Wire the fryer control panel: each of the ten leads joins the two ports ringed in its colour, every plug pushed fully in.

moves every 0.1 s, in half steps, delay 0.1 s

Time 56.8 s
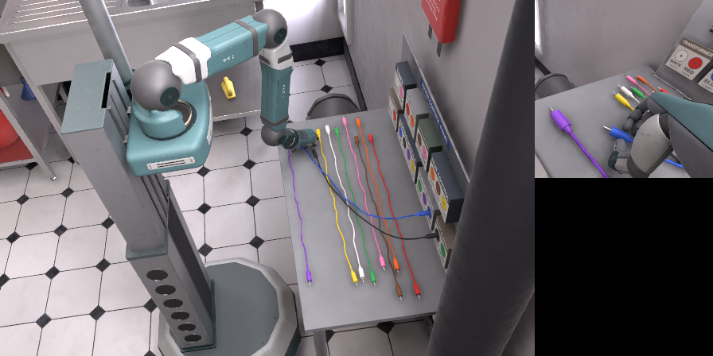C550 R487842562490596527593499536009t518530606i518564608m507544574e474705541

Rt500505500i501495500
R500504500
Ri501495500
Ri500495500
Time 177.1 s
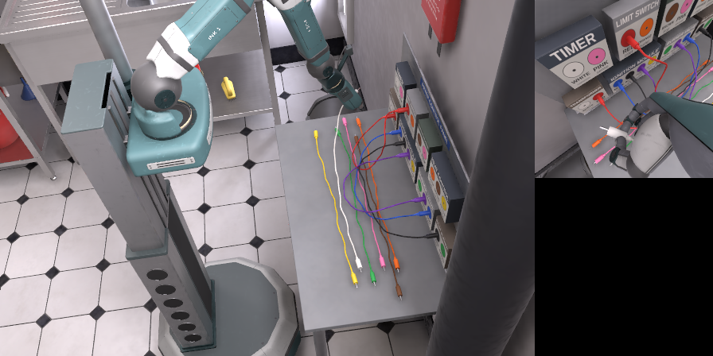C550 R529782558510568573547562436002t518534606i520556608m506545563e475650519

R568464520508546522500
R574486522506542518500
R564512514502526512500
R546530506500512504500
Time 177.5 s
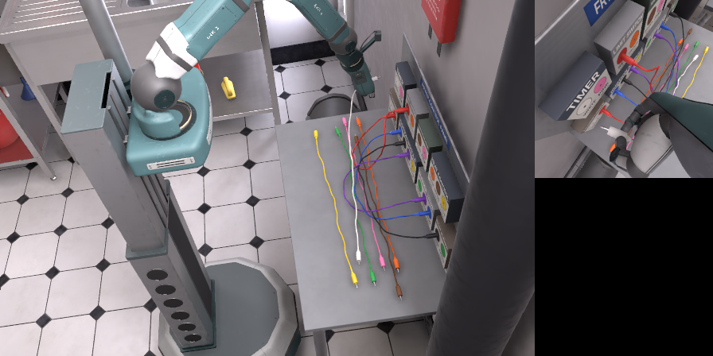C550 R544774562524566571512570430002t518534606i519556608m506545563e475651519

R524524502
R508508500
Rt500505498i501495498
Rt500503498i501497499
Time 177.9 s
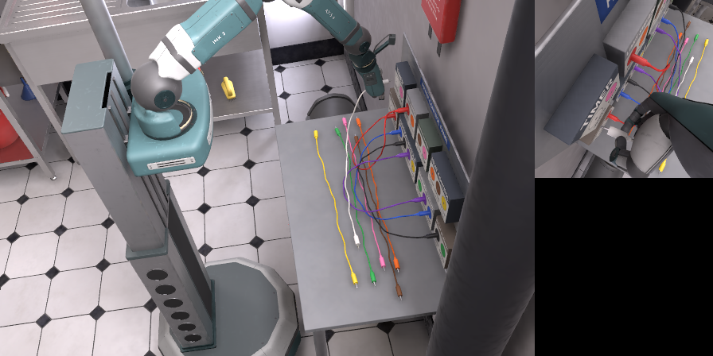C550 R550778563527567570507571430002t518534606i519556608m506545563e479657520

R500500500500502500500m500500501
R504502500500506502500
R508502498500510504500i500496498
R510502498500510504500
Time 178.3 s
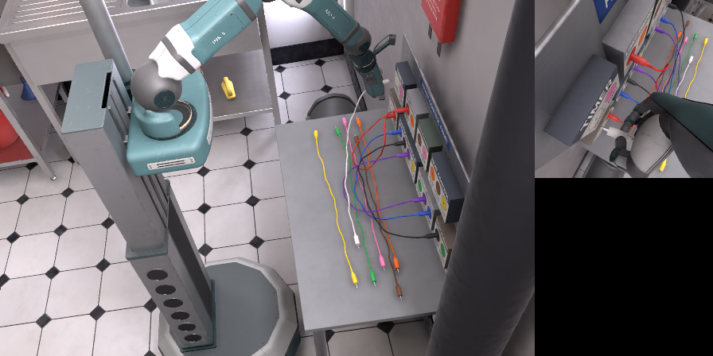C550 R551778563528567569504571430002t518534606i519557608m506545564e479658520

R510502498500512506500
R512502498
R510502500
R508500500
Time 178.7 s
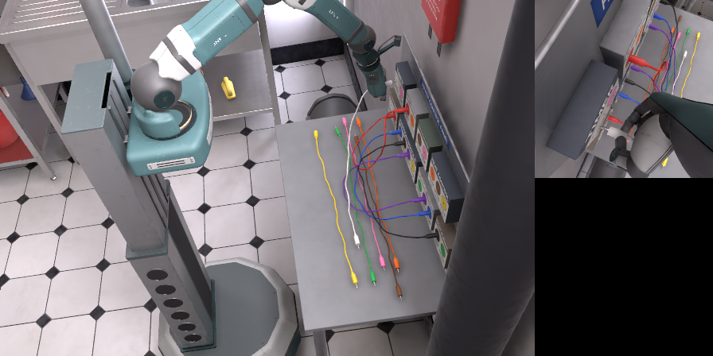C550 R553779562530567567497571430002t518534606i518557608m506545564e480660520

hold
hold
hold
R504500500
